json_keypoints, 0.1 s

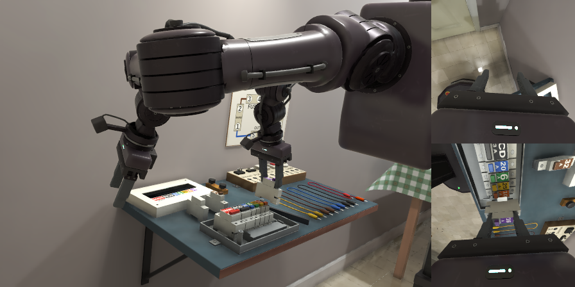R 391 -54 135, 0 -27 -96, 100 0 0, 43. L 446 405 157, 30 14 -94, 90 -36 23, 63. Base. Camera -228 791 458, 70 -68 -22, -67 -73 12
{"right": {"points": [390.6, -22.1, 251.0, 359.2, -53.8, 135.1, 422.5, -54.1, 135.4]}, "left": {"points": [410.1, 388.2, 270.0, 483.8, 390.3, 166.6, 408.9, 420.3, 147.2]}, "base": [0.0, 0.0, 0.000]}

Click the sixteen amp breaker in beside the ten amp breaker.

{"right": {"points": [390.8, -20.4, 221.8, 366.0, -52.0, 105.9, 416.3, -52.2, 106.1]}, "left": {"points": [410.2, 388.3, 269.9, 483.9, 390.3, 166.5, 409.1, 420.4, 147.1]}}
